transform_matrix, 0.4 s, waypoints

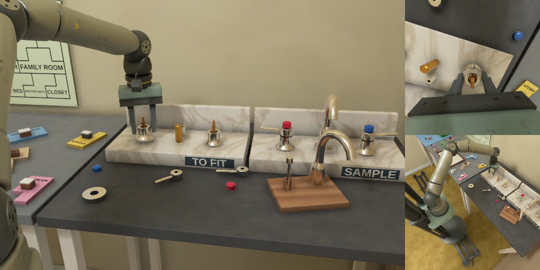R 664 24 74, 0 0 -100, -38 93 0, 42. Base. Camera -247 -346 460, 90 20 -39, 21 -98 -3
matrix: -0.925 -0.379 0.002 0.664 -0.379 0.925 0.000 0.024 -0.002 -0.001 -1.000 0.074; gripper: 0.042
base: 0.000 0.000 0.000

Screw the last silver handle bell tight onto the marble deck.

matrix: -0.311 -0.950 0.002 0.665 -0.950 0.311 0.001 0.024 -0.001 -0.002 -1.000 0.074
